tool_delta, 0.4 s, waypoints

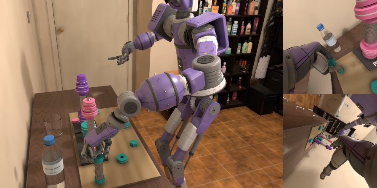R -161 473 1514, -80 15 -59, 59 0 -81, 96, tips 15 -12 123, 21 106 124, 4 106 125, -13 107 122. L -133 550 667, 1 100 0, 94 -1 34, 27, tips 15 -26 124, 24 -68 125, 6 -68 125, -10 -40 59. Base. Camera 677, 1 42 91, 100 -3 0

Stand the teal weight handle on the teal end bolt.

R500500499t500500500r500500500 L537463425501500485485t504465486i497520493m499518492r500499498
